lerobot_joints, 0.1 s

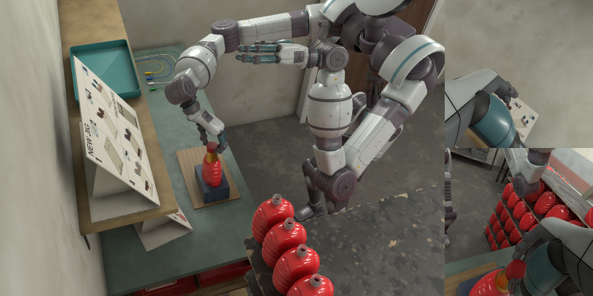R joints 98 27 -76 74 115 -86 -75, 738 -26 1071, -1 0 -100, -51 86 0, 33, tips 21 31 153, 34 85 155, 9 85 154. L joints 69 14 -19 138 12 -84 93, 634 24 1492, 61 -78 -14, -77 -54 -35, 119, tips 21 14 152, 30 -130 154, 6 -130 154. Torso joints 515. Base. Camera 1239 911 2188, -34 -59 -73, -88 48 3
{"right_j1.pos": 97.7, "right_j2.pos": 27.3, "right_j3.pos": -76.4, "right_j4.pos": 73.8, "right_j5.pos": 114.7, "right_j6.pos": -86.4, "right_j7.pos": -75.0, "right_grip.pos": 28, "right_thumb_x.pos": 21.5, "right_thumb_y.pos": 31.1, "right_thumb_z.pos": 153.2, "right_index_x.pos": 33.9, "right_index_y.pos": 84.5, "right_index_z.pos": 154.7, "right_middle_x.pos": 8.8, "right_middle_y.pos": 85.2, "right_middle_z.pos": 154.0, "left_j1.pos": 69.0, "left_j2.pos": 14.5, "left_j3.pos": -19.4, "left_j4.pos": 137.6, "left_j5.pos": 12.0, "left_j6.pos": -84.4, "left_j7.pos": 93.4, "left_grip.pos": 100, "left_thumb_x.pos": 21.4, "left_thumb_y.pos": 13.5, "left_thumb_z.pos": 151.9, "left_index_x.pos": 29.9, "left_index_y.pos": -129.6, "left_index_z.pos": 153.6, "left_middle_x.pos": 5.8, "left_middle_y.pos": -130.1, "left_middle_z.pos": 154.5, "t1.pos": 515.3, "forward.pos": 0.0, "left.pos": 0.0, "turn_left.pos": 0.0}

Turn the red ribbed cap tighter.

{"right_j1.pos": 98.2, "right_j2.pos": 28.8, "right_j3.pos": -77.3, "right_j4.pos": 75.9, "right_j5.pos": 114.6, "right_j6.pos": -82.7, "right_j7.pos": -70.4, "right_grip.pos": 15, "right_thumb_x.pos": 24.5, "right_thumb_y.pos": 59.1, "right_thumb_z.pos": 144.3, "right_index_x.pos": 31.5, "right_index_y.pos": 71.8, "right_index_z.pos": 150.9, "right_middle_x.pos": 8.4, "right_middle_y.pos": 72.5, "right_middle_z.pos": 149.5, "left_j1.pos": 69.3, "left_j2.pos": 14.5, "left_j3.pos": -19.3, "left_j4.pos": 137.7, "left_j5.pos": 12.1, "left_j6.pos": -84.6, "left_j7.pos": 93.4, "left_grip.pos": 100, "left_thumb_x.pos": 21.3, "left_thumb_y.pos": 13.5, "left_thumb_z.pos": 151.9, "left_index_x.pos": 29.9, "left_index_y.pos": -129.5, "left_index_z.pos": 153.6, "left_middle_x.pos": 5.8, "left_middle_y.pos": -130.1, "left_middle_z.pos": 154.5, "t1.pos": 514.5, "forward.pos": -0.1, "left.pos": 0.0, "turn_left.pos": 0.0}
